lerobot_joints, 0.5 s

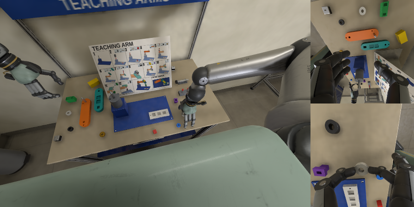R joints 93 55 -121 128 -66 -16 -21, 363 -258 858, 0 0 -100, -100 -1 0, 26, tips 0 -24 129, 23 78 145, 0 20 130, -23 78 145. L joints 128 53 -135 88 -71 37 -71, 541 376 1072, -5 -27 -96, 98 -21 1, 59, tips 0 39 145, 23 -38 146, 0 -38 146, -23 -37 147. Torso joints 776. Base. Camera 120 -15 1487, 49 -11 -86, -22 -98 0
{"right_j1.pos": 92.7, "right_j2.pos": 55.0, "right_j3.pos": -120.9, "right_j4.pos": 128.5, "right_j5.pos": -66.0, "right_j6.pos": -16.4, "right_j7.pos": -21.2, "right_grip.pos": 20, "right_thumb_x.pos": 0.0, "right_thumb_y.pos": -23.7, "right_thumb_z.pos": 129.1, "right_index_x.pos": 23.0, "right_index_y.pos": 77.8, "right_index_z.pos": 144.9, "right_middle_x.pos": 0.0, "right_middle_y.pos": 19.8, "right_middle_z.pos": 129.9, "right_ring_x.pos": -23.0, "right_ring_y.pos": 77.7, "right_ring_z.pos": 144.9, "left_j1.pos": 128.1, "left_j2.pos": 53.2, "left_j3.pos": -135.3, "left_j4.pos": 87.8, "left_j5.pos": -71.5, "left_j6.pos": 37.0, "left_j7.pos": -71.1, "left_grip.pos": 47, "left_thumb_x.pos": 0.0, "left_thumb_y.pos": 39.2, "left_thumb_z.pos": 144.9, "left_index_x.pos": 23.0, "left_index_y.pos": -37.8, "left_index_z.pos": 146.2, "left_middle_x.pos": 0.0, "left_middle_y.pos": -37.6, "left_middle_z.pos": 146.5, "left_ring_x.pos": -23.0, "left_ring_y.pos": -37.5, "left_ring_z.pos": 146.6, "t1.pos": 776.4, "forward.pos": 0.0, "left.pos": 0.0, "turn_left.pos": 0.0}

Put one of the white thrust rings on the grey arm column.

{"right_j1.pos": 98.6, "right_j2.pos": 39.9, "right_j3.pos": -114.8, "right_j4.pos": 128.1, "right_j5.pos": -70.3, "right_j6.pos": -6.8, "right_j7.pos": -11.0, "right_grip.pos": 9, "right_thumb_x.pos": 0.0, "right_thumb_y.pos": -18.8, "right_thumb_z.pos": 127.2, "right_index_x.pos": 23.0, "right_index_y.pos": 77.6, "right_index_z.pos": 144.9, "right_middle_x.pos": 0.0, "right_middle_y.pos": 13.3, "right_middle_z.pos": 127.3, "right_ring_x.pos": -23.0, "right_ring_y.pos": 77.3, "right_ring_z.pos": 145.2, "left_j1.pos": 128.4, "left_j2.pos": 53.2, "left_j3.pos": -135.4, "left_j4.pos": 87.8, "left_j5.pos": -71.6, "left_j6.pos": 37.2, "left_j7.pos": -71.1, "left_grip.pos": 47, "left_thumb_x.pos": 0.0, "left_thumb_y.pos": 38.8, "left_thumb_z.pos": 144.9, "left_index_x.pos": 23.0, "left_index_y.pos": -37.9, "left_index_z.pos": 146.3, "left_middle_x.pos": 0.0, "left_middle_y.pos": -37.9, "left_middle_z.pos": 146.5, "left_ring_x.pos": -23.0, "left_ring_y.pos": -37.8, "left_ring_z.pos": 146.7, "t1.pos": 774.6, "forward.pos": 0.1, "left.pos": 0.0, "turn_left.pos": 0.0}
